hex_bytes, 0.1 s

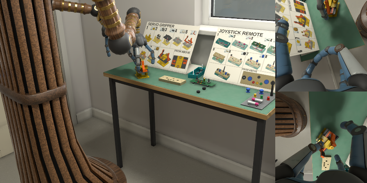R -36 539 1813, 0 100 0, 100 0 10, 75, tips 0 0 178, 95 1 179, 0 95 179, -94 0 179. L -128 481 2054, 57 79 -23, -38 0 -92, 0, tips 0 8 162, 131 0 169, 0 -8 162, -131 0 169. Base. Camera 629, -2 37 93, 100 6 0

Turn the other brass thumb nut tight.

8008008007FD7FF5849E2800800800800800800800800800800800800800800800800800800FFF800800800800800800800800800800800800800800800
